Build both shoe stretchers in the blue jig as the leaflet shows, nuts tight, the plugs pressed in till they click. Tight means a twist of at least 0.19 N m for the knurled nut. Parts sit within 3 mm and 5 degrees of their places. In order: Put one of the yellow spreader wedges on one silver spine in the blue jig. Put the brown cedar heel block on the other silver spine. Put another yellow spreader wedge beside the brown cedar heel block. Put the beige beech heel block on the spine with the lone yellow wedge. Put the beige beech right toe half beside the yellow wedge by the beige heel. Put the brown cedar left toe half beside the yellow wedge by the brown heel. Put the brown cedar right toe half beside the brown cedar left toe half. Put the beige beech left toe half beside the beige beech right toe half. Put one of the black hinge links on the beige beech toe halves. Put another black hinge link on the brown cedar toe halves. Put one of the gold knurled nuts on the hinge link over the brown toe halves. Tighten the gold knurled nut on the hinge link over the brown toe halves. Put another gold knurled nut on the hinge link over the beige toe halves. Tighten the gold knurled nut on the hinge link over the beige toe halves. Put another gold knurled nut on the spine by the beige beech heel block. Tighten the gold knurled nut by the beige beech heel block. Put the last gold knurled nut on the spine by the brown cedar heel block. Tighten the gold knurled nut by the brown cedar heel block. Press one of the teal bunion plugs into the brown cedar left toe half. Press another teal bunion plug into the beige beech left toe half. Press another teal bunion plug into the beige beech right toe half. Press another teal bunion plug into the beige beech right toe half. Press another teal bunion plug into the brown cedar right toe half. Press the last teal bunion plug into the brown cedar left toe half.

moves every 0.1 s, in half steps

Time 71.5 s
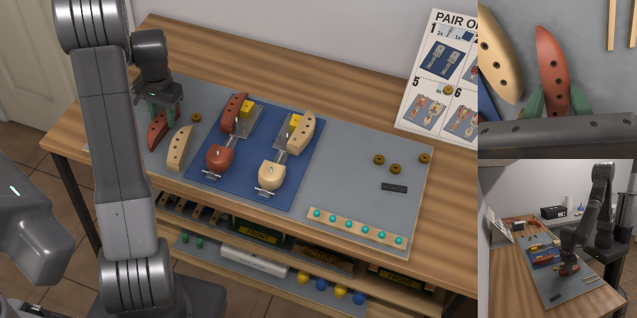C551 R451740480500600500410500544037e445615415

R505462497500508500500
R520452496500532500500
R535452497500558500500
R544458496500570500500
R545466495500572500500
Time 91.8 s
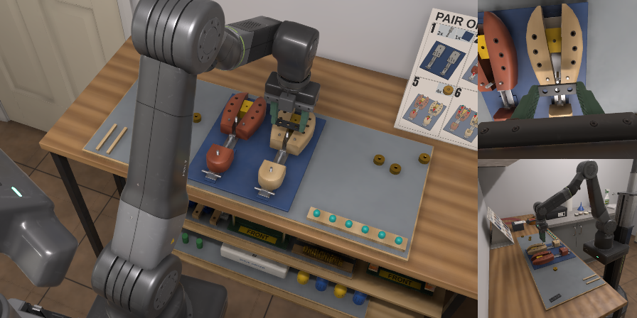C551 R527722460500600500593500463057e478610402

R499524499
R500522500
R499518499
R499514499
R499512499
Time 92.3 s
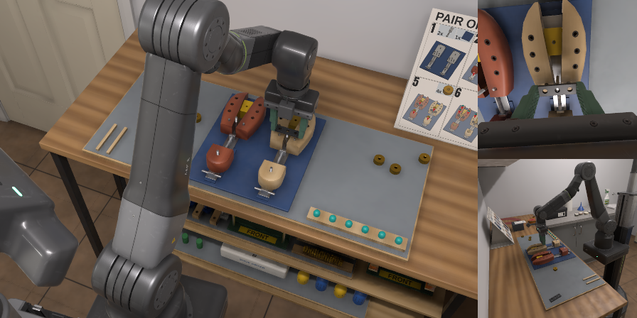C551 R527728460500600500593500463057e479612404

R500512497
R500510497
R499510499
R497510497
R497508497
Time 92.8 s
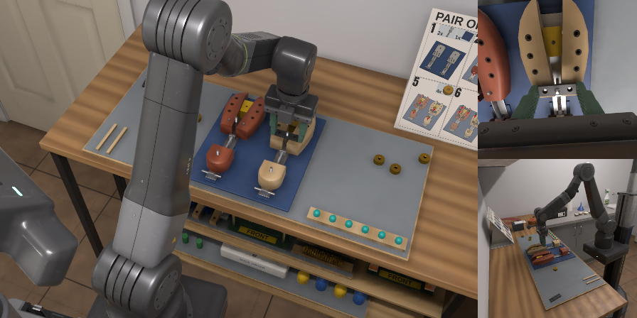C551 R527731460500600500593500463057e480613406

R499504499
R499504499
hold
hold
R499498499500502500510
hold
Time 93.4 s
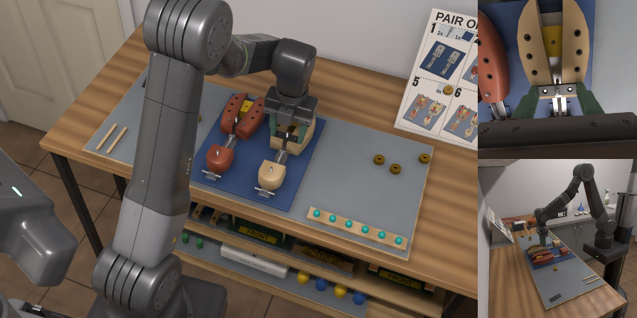C551 R527732460500600500593500462057e480613407

hold
hold
hold
hold
R497480500
R488462505500504500509
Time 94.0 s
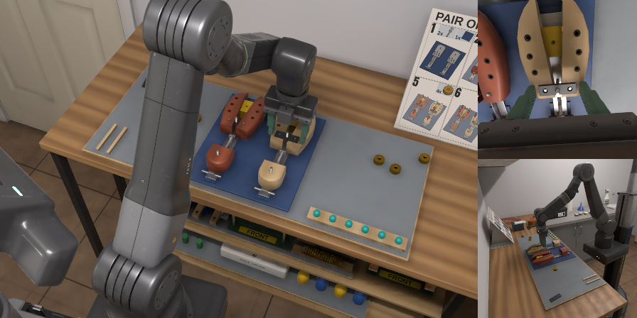C551 R527730460500600500592500462067e480613406

R455458527500518500500
R422466551500534500500
R404476565499542499500
R400488566500544500500
R397496567501546501500
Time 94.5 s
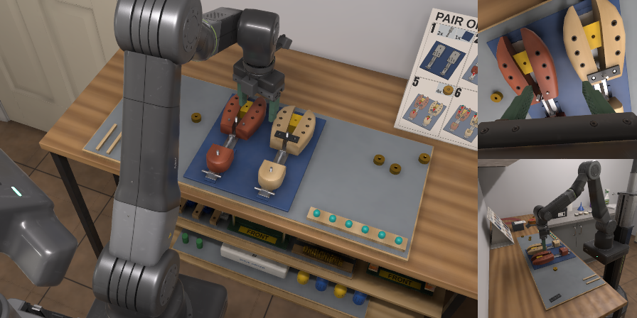C551 R507723474500600500577499436076e469611407

R397500567500546500500
R397504567500546500500
R399506568501546501500
R400508566501546501500
R399512565501544501500
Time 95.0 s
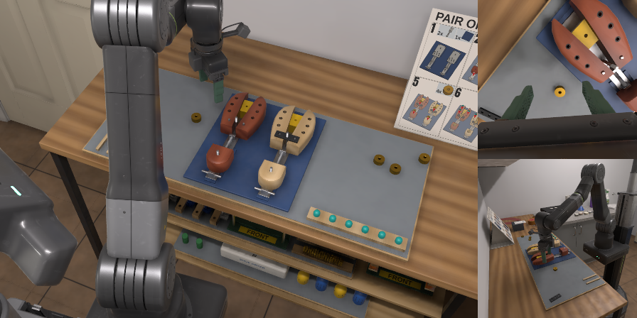C551 R478724493501600499541499409076e458616418

R400514566501544501500
R400514566501546501500
R400518566501546501500
R402522565501544501500
R408526560500540500500
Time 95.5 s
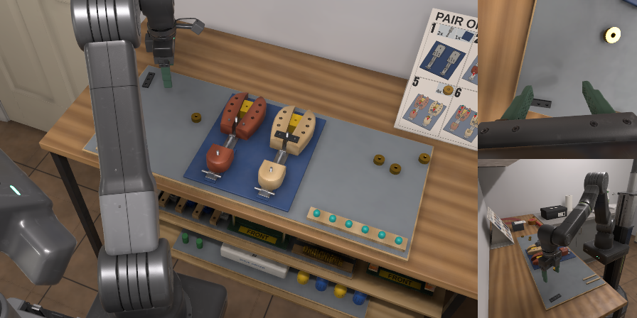C551 R450729512500600499499499400076e445627431

R419526554500536500500
R441522539501528501500
R464516522501518501500
R486508509
hold
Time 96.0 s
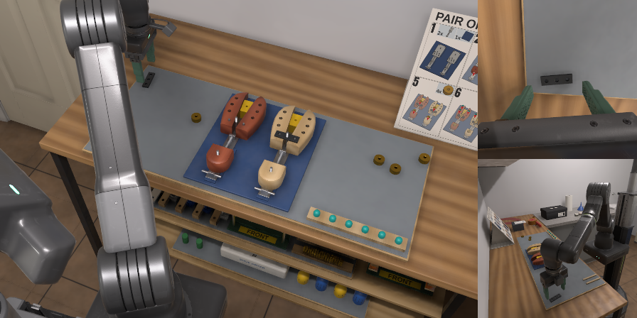C551 R436735522500600499477499403076e437636439

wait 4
R503498497
hold
R503498497
hold
hold
R503516497
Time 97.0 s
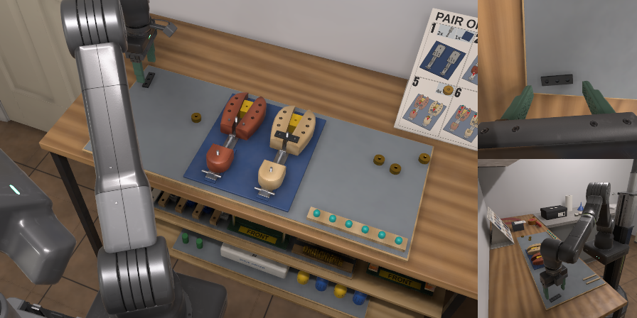C551 R436735522500600499478499403076e437636439

R504536498
R504540498
R501530499
R501514496
hold
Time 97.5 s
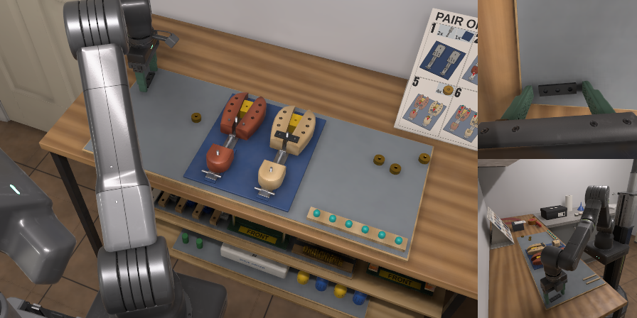C551 R437744522500600499478499403076e437639441

hold
R501498499503500500460
R501498499503500500460
R500498497500500500460
hold
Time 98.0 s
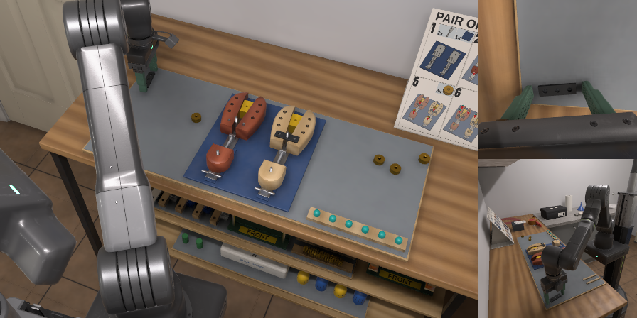C551 R437744522500600500478500403076e437639441

hold
R501498499500500500460
R501498499500500500490
R501498499500500500490
R503498497500500500490
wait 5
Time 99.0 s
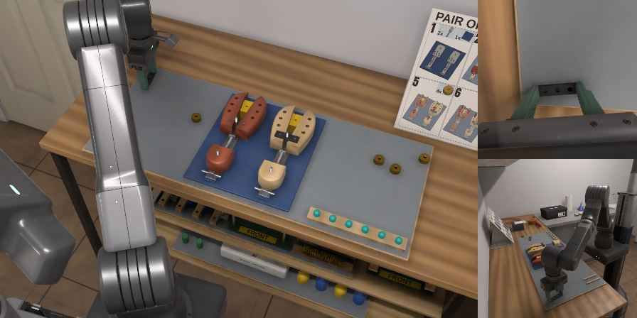C551 R437744522500600500478500403057e437639441

R503480497
R509460490500494500500
R536446468500476500500
R564442447500460500500
R580446435500450500500
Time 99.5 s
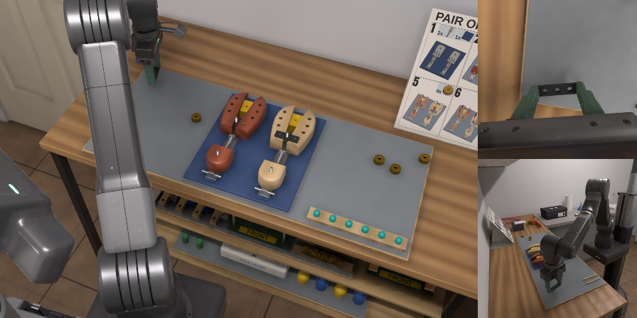C551 R444733516500600500494500400057e441630434

R585456429500444500500
R588462426499440499500
R589464424499440499500
R589468424500440500500
R592472424500440500500
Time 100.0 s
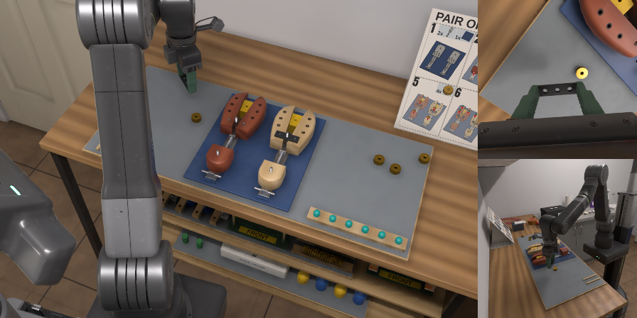C551 R469723496500600501549501413057e453616417

R592476424499440499500
R589482424499440499500
R584490427499442499500
R577496435499448499500
R557502454500462500500
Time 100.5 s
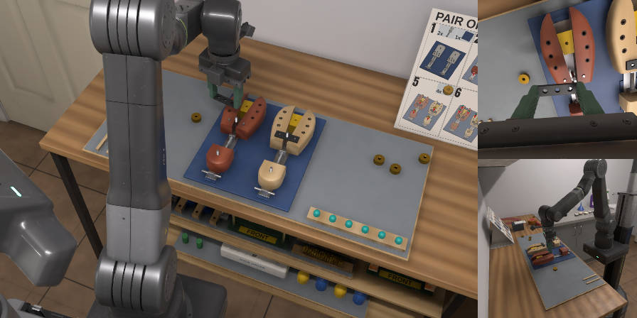C551 R492719476500600500587500451057e463609405

R534508471500476500500
R513506485500488497500
hold
R499498499
hold
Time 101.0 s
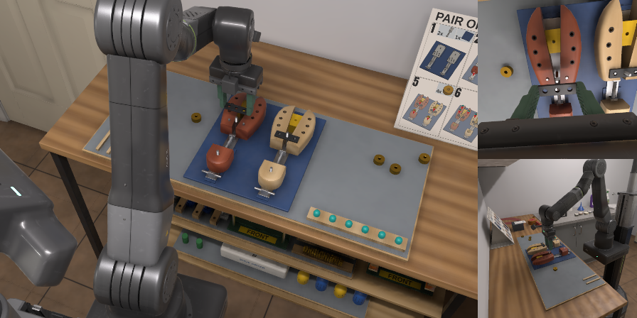C551 R497721472501600500592500461057e464608403

hold
hold
hold
R499498499
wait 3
R499510499
R499520499501498501500
R500524497
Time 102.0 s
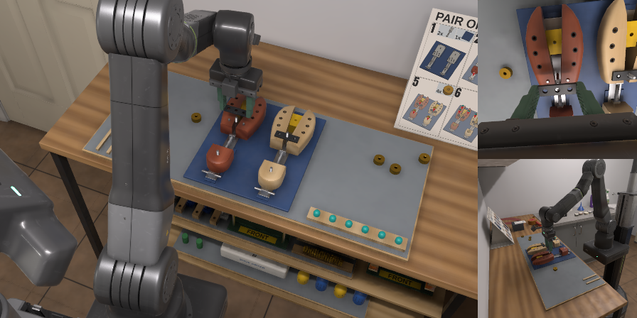C551 R497723472500600501593500462057e465609404

R500522497500500500500
R498518496
R497514497
R499512499
R501512499
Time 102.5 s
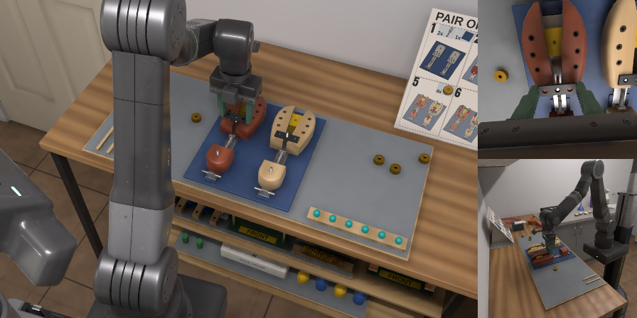C551 R497728472500600501592500462057e465610407

R500512497
R499510499
R499508499
R500508497
R500506497
